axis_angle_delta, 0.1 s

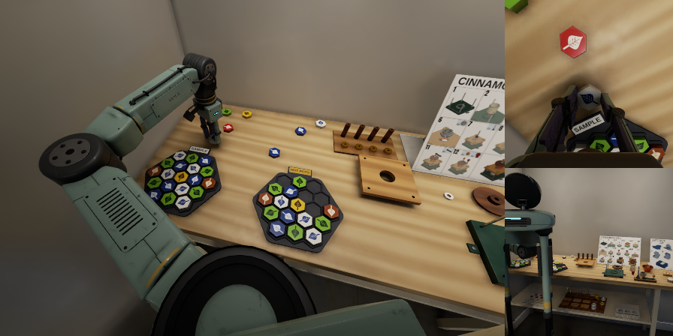R 795 34 39, 0 0 -100, -82 -57 0, 39. Base. Head -10 52. Camera 230 -13 541, 61 -11 -79, -17 -98 0

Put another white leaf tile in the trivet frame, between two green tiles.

position: -2.1 -2.0 2.4; rotation: 0.00 0.00 -1.00 7.7; gripper: 3.0
